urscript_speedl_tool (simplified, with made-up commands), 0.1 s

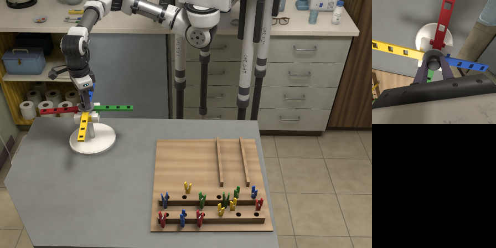R -352 850 1125, 1 100 0, -50 0 87, 30. Base. Camera 1030, 0 64 76, 100 0 0

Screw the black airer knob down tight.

speedl(in_tool([0.000, 0.000, 0.000, 0.01, 0.00, 1.99]), a=5)
rq_move(194)
set_base([0.000, 0.000, 0.00])
